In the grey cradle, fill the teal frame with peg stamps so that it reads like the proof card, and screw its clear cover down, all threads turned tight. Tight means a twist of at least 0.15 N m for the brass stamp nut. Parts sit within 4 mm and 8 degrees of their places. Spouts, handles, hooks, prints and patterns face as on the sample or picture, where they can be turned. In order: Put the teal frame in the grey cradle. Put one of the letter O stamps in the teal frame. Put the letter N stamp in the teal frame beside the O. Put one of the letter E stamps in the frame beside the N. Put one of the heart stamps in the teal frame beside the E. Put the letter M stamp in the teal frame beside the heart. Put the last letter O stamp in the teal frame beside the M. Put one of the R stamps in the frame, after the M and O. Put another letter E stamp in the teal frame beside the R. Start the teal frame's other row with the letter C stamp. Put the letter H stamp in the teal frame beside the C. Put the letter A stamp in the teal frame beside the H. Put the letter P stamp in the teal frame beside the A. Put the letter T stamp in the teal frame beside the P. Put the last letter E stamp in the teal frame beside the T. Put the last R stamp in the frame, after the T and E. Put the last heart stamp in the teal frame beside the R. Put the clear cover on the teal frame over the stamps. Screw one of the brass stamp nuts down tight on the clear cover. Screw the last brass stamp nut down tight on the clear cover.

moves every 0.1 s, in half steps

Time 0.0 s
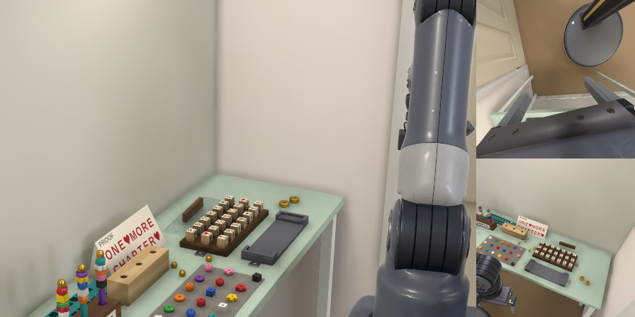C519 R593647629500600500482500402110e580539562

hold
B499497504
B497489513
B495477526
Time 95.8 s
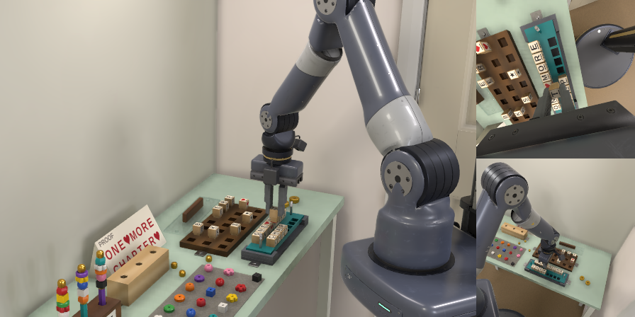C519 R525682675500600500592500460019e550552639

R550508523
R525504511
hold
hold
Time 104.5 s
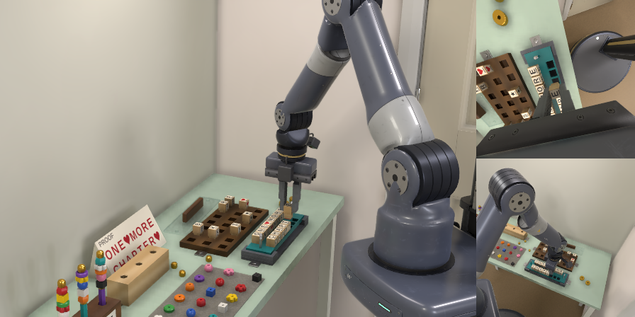C519 R532683682500600500592500461019e555554644

R500532500
R500534500
R500526498
R500520498
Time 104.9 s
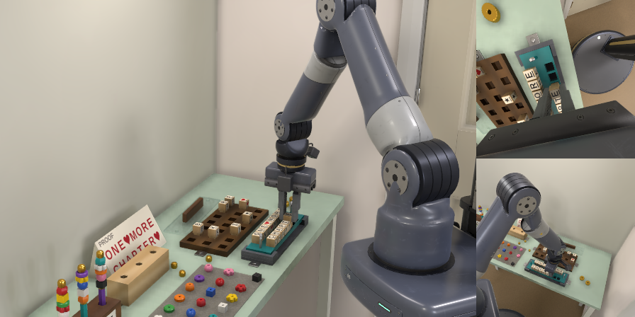C519 R532690682500600500592500461019e552557648

R500520498
R500512500
hold
hold
R500502498500500500510
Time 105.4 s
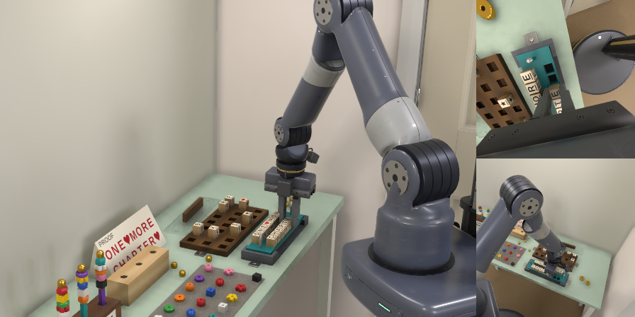C519 R532692682500600500592500461019e551559649

R500502498500500500508
hold
hold
R500484500
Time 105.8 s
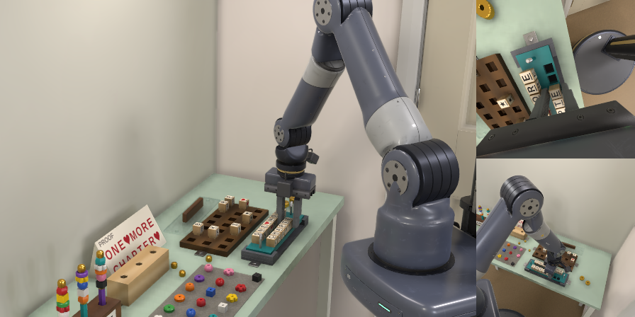C519 R532693682500600500592500461027e551559649

R500460500
R487454509
R461470526
R437486542
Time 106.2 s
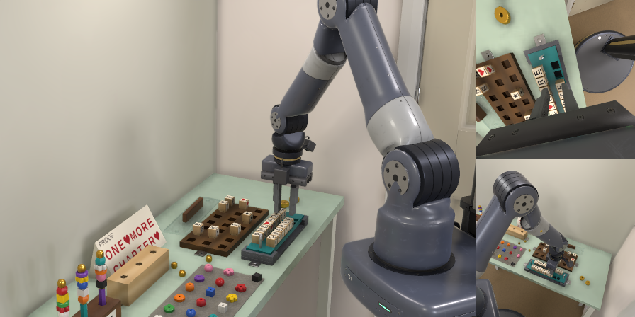C519 R528685685500600500592500461027e552556646

R427496549
R420500554
R420502552
R420504554
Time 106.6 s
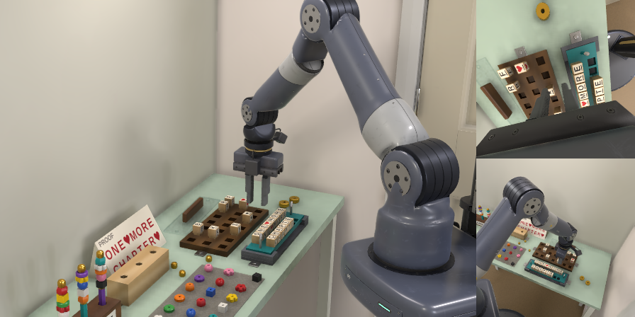C519 R511685697501600500592499461027e544565650

R420506554
R429508549
R435512542
R455520530
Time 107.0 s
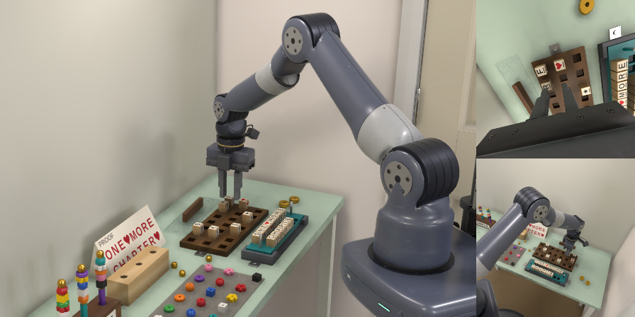C519 R495687708501600499592499460027e536577656

R483532512
R498532502
R502524498
R502512498
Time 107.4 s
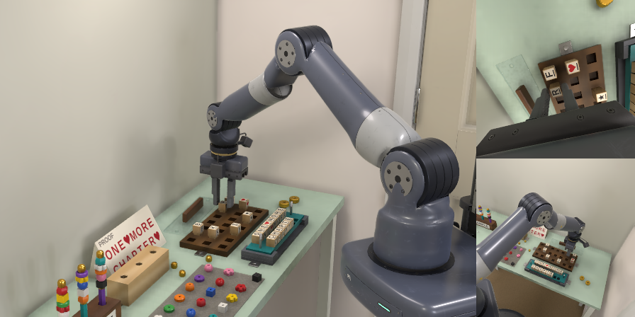C519 R493693710501600500592499460027e534583658

hold
R500500498
hold
hold
R502498498500500500473
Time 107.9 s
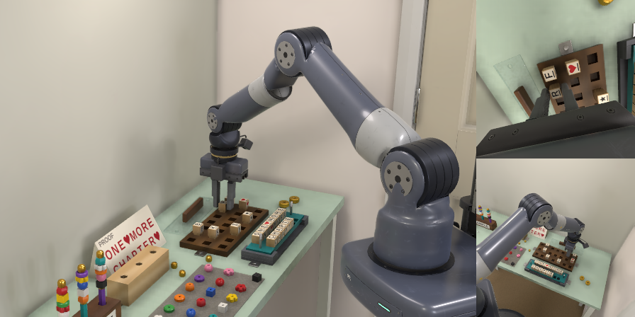C519 R493694710500600500592500460027e533583658

hold
hold
hold
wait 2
R500490498
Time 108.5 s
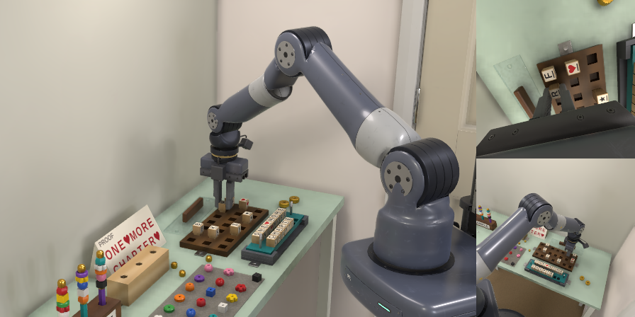C519 R493694710500600500592499460019e534583658

R500474498
R502460498
R509448495
R526452485
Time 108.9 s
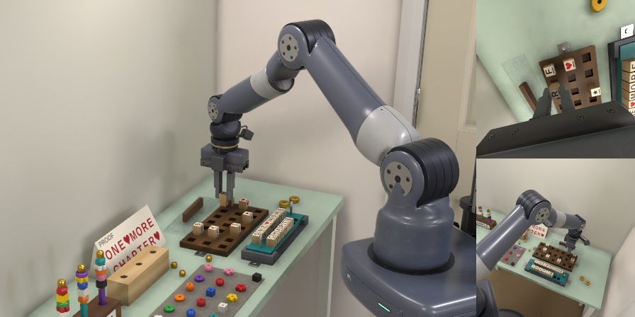C519 R494686709500600500592500460019e535578656

R551468473
R570484463
R581490456
R583494454
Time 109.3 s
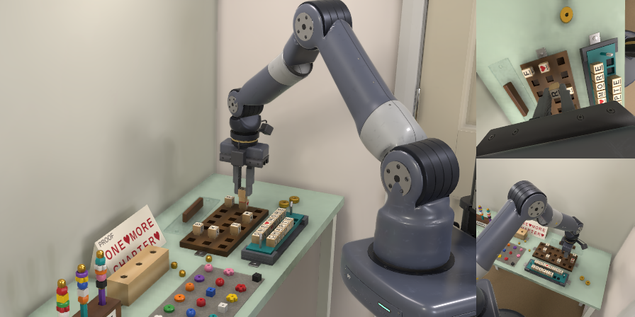C519 R507682702500600500592500460019e543566652

R585496454
R583498454
R585502452
R574504459
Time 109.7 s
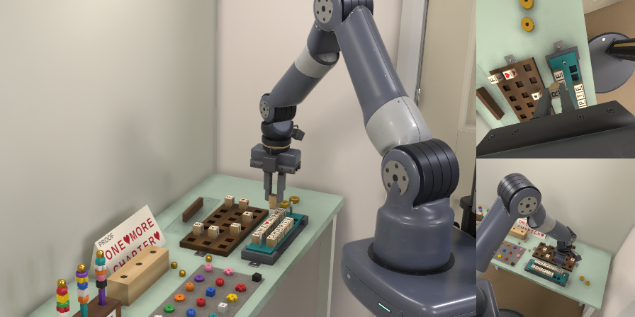C519 R526682692500600500592500460019e552557647

R555506469
R534506479
hold
R502500498
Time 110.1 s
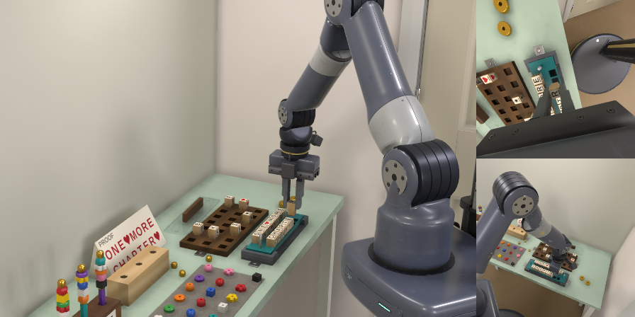C519 R534683687500600500592500461019e556555646

hold
hold
R500516500
R500532500
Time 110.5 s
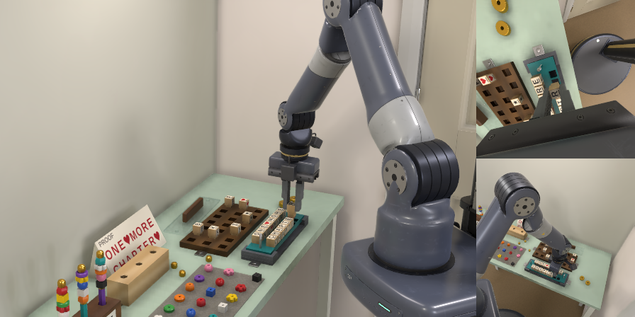C519 R534686687500600500592500461019e556556647

R500532500
R500526498
R500524498
R500522498
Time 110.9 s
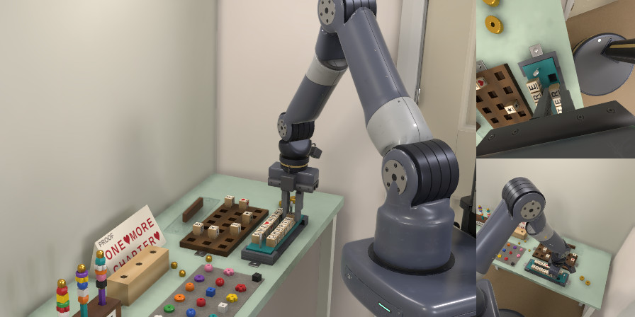C519 R534692687500600500592500461019e554559651

R500512500
hold
hold
R500500498
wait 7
R500500500500500500510
R500500500500500500508
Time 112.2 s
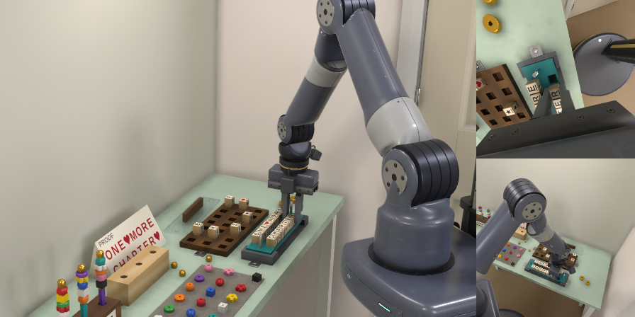C519 R534693687500600499592499461019e553560652

hold
R500498498
R500492498
R500470498
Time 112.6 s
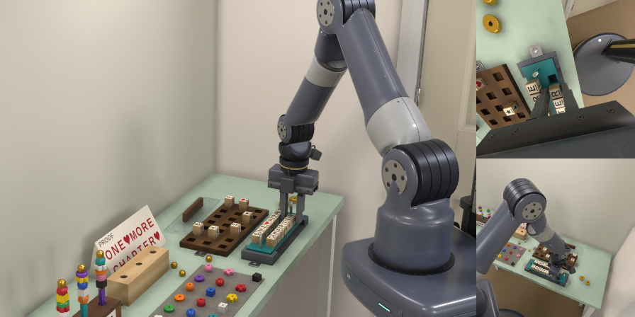C519 R534692687500600500592500461027e553560651

R496454504
R473462525
R449482547
R433496562
